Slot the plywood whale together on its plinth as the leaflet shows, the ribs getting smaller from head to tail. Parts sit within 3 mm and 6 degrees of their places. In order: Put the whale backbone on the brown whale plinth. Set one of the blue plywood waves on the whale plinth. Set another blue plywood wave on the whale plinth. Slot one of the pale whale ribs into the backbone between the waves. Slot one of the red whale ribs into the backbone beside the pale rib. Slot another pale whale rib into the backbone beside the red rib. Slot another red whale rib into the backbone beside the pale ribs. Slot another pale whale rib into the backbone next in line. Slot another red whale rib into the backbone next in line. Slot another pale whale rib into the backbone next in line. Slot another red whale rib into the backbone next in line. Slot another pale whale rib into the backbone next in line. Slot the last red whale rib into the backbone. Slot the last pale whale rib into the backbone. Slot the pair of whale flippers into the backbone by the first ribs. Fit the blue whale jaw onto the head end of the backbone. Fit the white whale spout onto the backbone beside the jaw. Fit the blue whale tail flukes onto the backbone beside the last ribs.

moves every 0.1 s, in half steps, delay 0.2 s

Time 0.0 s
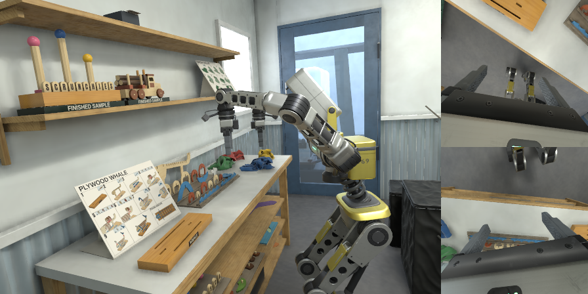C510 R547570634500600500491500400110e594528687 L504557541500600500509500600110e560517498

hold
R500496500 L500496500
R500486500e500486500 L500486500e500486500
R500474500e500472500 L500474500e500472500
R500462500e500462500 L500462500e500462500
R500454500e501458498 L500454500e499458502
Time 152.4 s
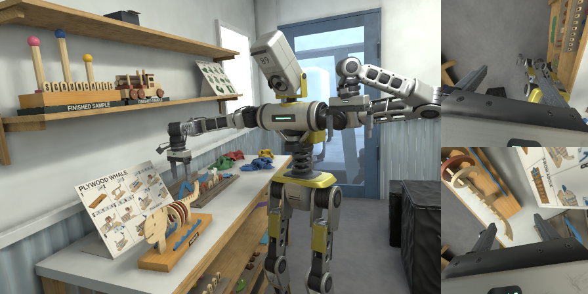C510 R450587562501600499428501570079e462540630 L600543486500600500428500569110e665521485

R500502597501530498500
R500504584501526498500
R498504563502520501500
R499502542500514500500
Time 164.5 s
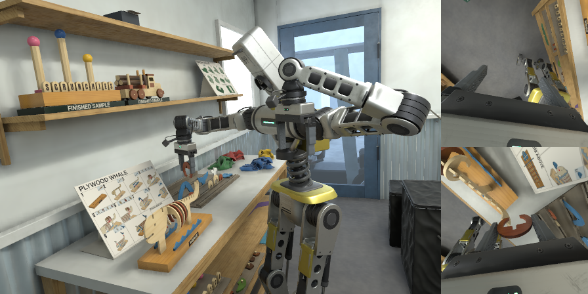C510 R456581563500600502433499574068e472539634 L548543450500600500458500591110e608521425

R490518402499462502500
R490518402499462502500
R490518408500464500500
R490518421498468499500
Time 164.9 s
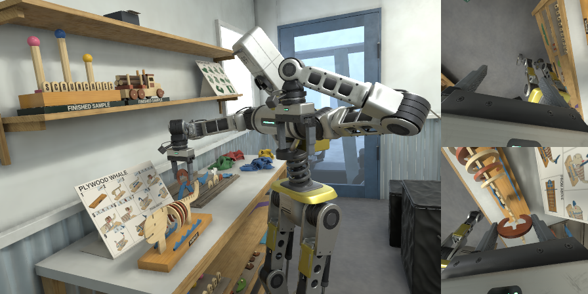C510 R454584542500600502414499552068e464542614 L548543450500600500458500591110e608521425

R494520448497478501500
R497522472497488501500
R500516487
hold
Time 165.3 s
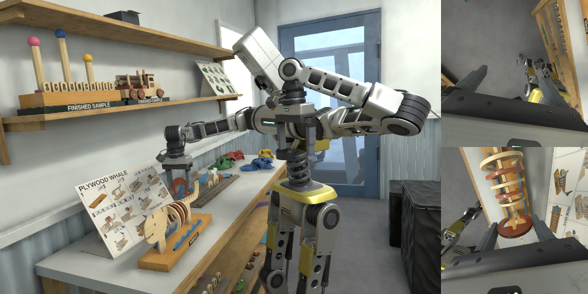C510 R452588527500600501406500533068e462543598 L548543450500600500458500591110e608521425

hold
hold
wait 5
R497512501
R497528503
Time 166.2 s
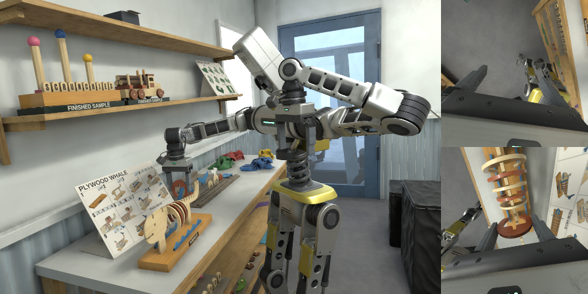C510 R452590526500600501405500532068e462544597 L548543450500600500458500591110e608521425

R499544502
R500550500
R500546500
R500536500
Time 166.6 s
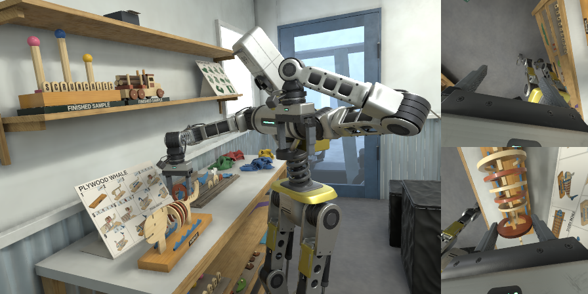C510 R452595527500600501405500532068e463546597 L548543450500600500458500591110e608521425

R500528500
R500524500
R500524500
R500524500
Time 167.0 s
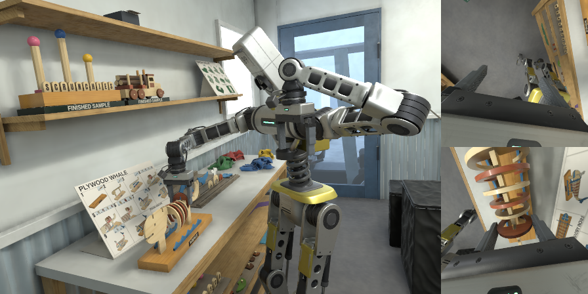C510 R452603527500600501405500532068e463550598 L548543450500600500458500591110e608521425

R500522500
R500518500
R500512500
hold
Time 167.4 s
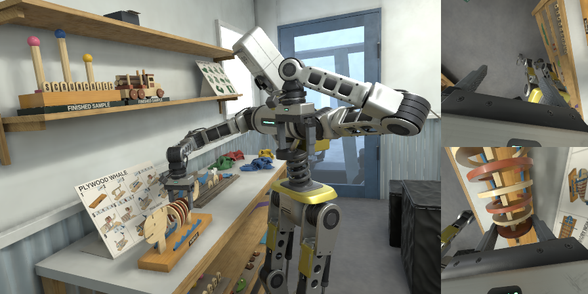C510 R452609527500600501405500532068e464552598 L548543450500600500458500591110e608521425

hold
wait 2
R500500500500500500510
hold
hold
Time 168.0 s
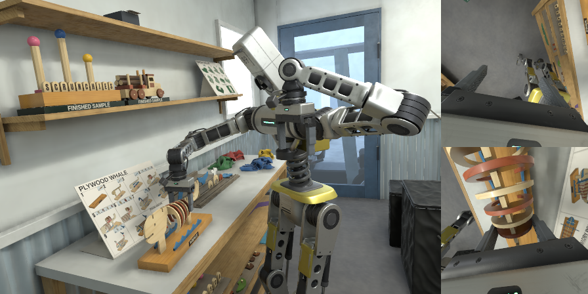C510 R452610527500600501405500532068e464553598 L549543450500600500458500591110e608521425

hold
R500490500
R500476500
R499454502
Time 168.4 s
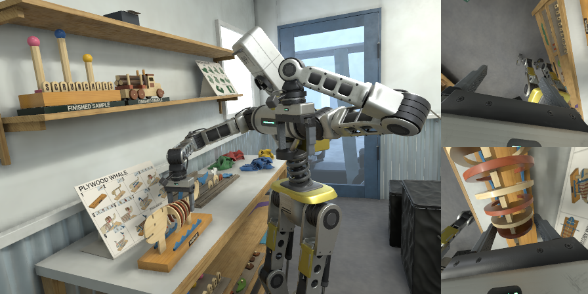C510 R452610527500600501405500532078e464553598 L548543450500600500458500591110e608521425

R499434504500502500500
R502428526500508500496
R505438561503518499500
R507454589503526497500
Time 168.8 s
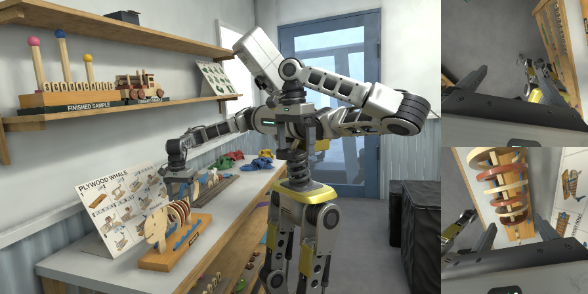C510 R452599528500600500406500534078e463549598 L548543450500600500458500591110e608521425

R507468601503530497500
R509476606505530497500
R511480607505532497500
R511484607505532497500
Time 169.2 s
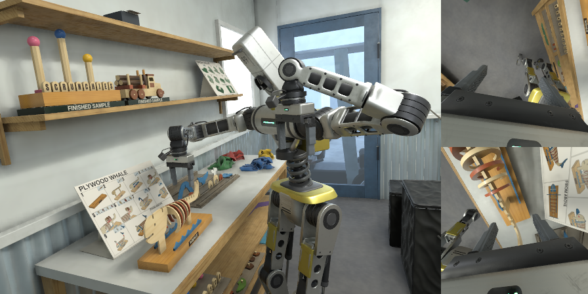C510 R453589547501600502414500551074e464544614 L548543450500600500458500591110e608521425

R511492607503532497500
R511500607503532497500
R513508607503532497500
R516516606504530495500
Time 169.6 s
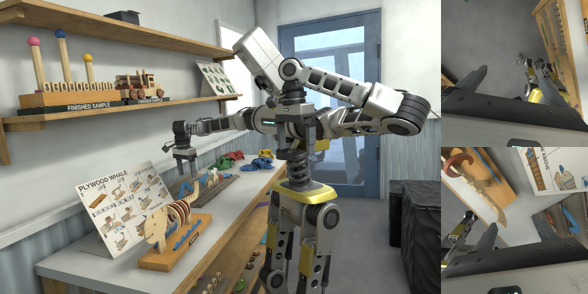C510 R456586570504600504429500570074e473541634 L548543450500600500458500591110e608521425

R516520604504530495500
R519524603503532497500
R519526603503532497500
R519526603501530496500
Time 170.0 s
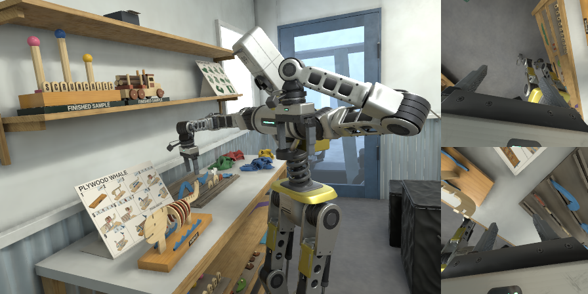C510 R459590593508600505447500585074e487537652 L548543450500600500458500591110e608521425

R519526603501530496500
R521526604501532496500
R521526602501532496500e570470525
R521526602501530496500
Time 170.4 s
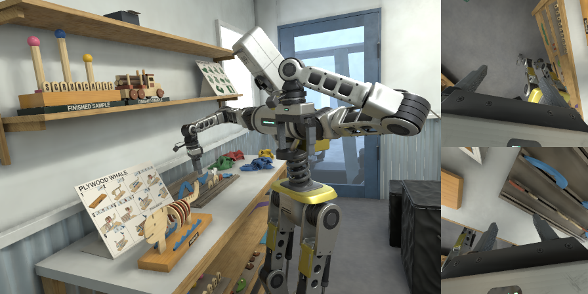C510 R463596616511599504469500595074e505529663 L548543450500600500458500591110e608521425

R522526600501530496500
R525528603501530496500
R526528601501530496500
R526526601501532496500
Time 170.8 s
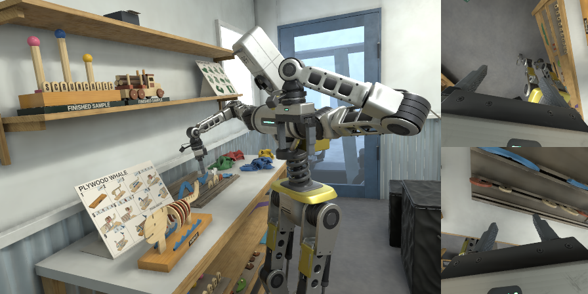C510 R468601638515599501492500600074e519523668 L548543450500600500458500591110e608521425

R526526599501532496500e527494502
R526526599501530496500e520500502
R526526599499530496500e510502501
R526526595499528496500e504506501
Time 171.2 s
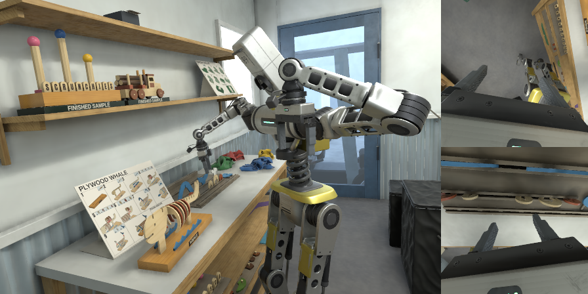C510 R474607660518598498515500599074e527519669 L548544450500600500458500591110e608521425

R525524584501526498500
R519522565501520498500
R513520544501514498500
R506516525501508498500
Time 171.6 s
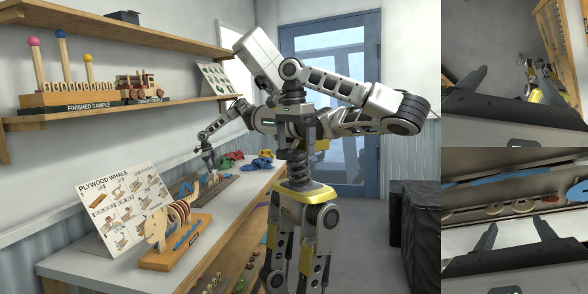C510 R479613680519598493536500593074e528520669 L548543450500600500458500591110e608521425

hold
hold
hold
hold
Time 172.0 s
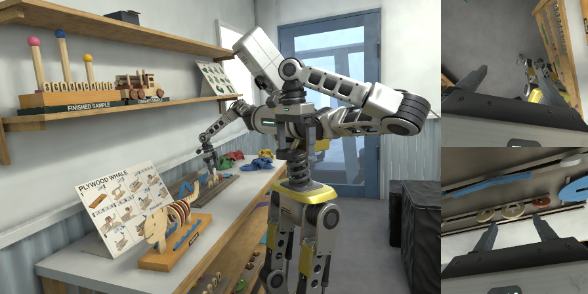C510 R480615684520598492540499592074e526521669 L548543450500600500458500591110e608521425

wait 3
R501514498499500502500
R501532498
R501550498
R500560500
